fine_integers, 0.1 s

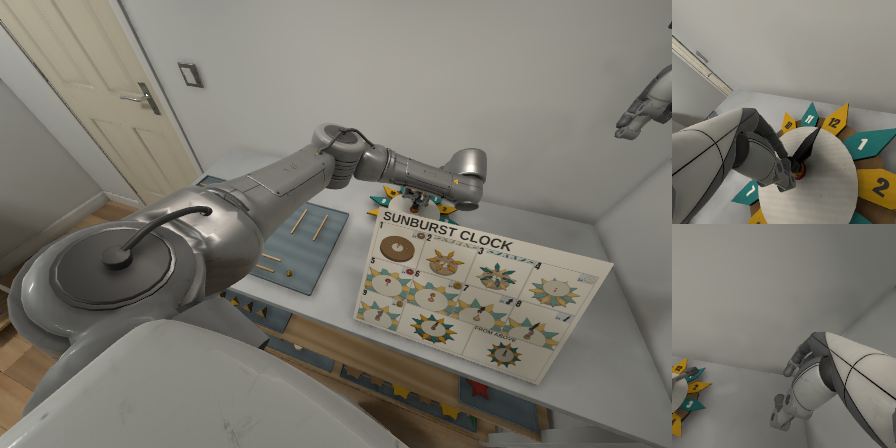R 758 -133 1264, 1 14 -99, 99 -10 0, 17, tips 16 28 122, 18 74 124, 7 47 80, -11 44 72. L 754 172 926, 2 0 -100, -22 -97 -1, 0, tips 19 -43 120, 19 -61 123, 7 -47 80, -10 -44 71. Base. Head 35 48. Camera 117 44 1485, 54 38 -75, 57 -82 0
75756,-13298,126444,-22593,-20350,-1630,1658,1588,2758,12237,1764,7388,12358,653,4685,8018,-1078,4364,7159,75434,17158,92608,-31172,3546,-274,0,1864,-4309,11991,1903,-6086,12325,677,-4720,8006,-1037,-4358,7104,0,0,0,6115,8405

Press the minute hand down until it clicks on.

75942,-13268,126362,-22591,-20346,-1607,1672,1607,2823,12249,1733,7315,12346,641,4740,8004,-1078,4346,7186,75472,17053,91281,-31195,3564,-51,590,1615,-3160,12690,1925,-6133,12405,666,-4722,8000,-1035,-4358,7115,6,-2,1,6131,8407
